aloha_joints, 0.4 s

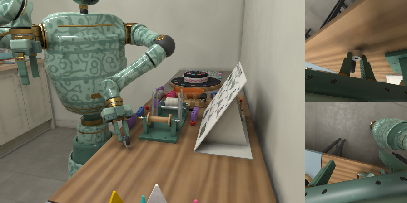R joints 102 64 -76 125 -125 129 -57, 387 -273 280, 0 0 -100, -96 29 0, 110. L joints 91 6 -121 101 63 -85 140, 482 -2 30, 58 -1 -81, 1 100 0, 21. Torso joints 320. Base. Camera 1240 -286 424, -84 46 -30, 49 87 -3
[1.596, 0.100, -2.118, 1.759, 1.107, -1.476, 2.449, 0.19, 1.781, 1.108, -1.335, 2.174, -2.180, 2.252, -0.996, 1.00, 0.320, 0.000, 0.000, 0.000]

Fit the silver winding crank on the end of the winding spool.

[1.695, -0.016, -2.149, 1.817, 1.317, -1.630, 2.239, 0.09, 1.781, 1.108, -1.335, 2.174, -2.180, 2.252, -0.995, 1.00, 0.320, 0.000, 0.000, 0.000]
